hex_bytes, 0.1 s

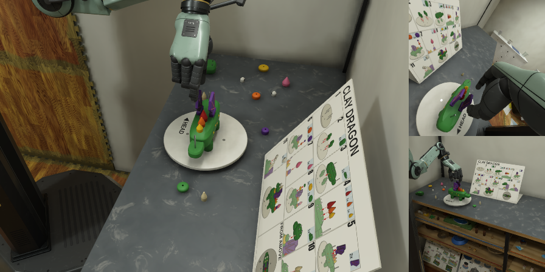R -19 528 718, 0 100 0, -23 0 -97, 31, tips 19 21 148, 20 91 150, 8 52 89, -13 49 80. Base. Camera 715, 0 69 72, 100 1 0

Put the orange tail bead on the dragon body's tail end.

81C7CD78680180079CC1D8028258008007D9800800800800800800800800800800
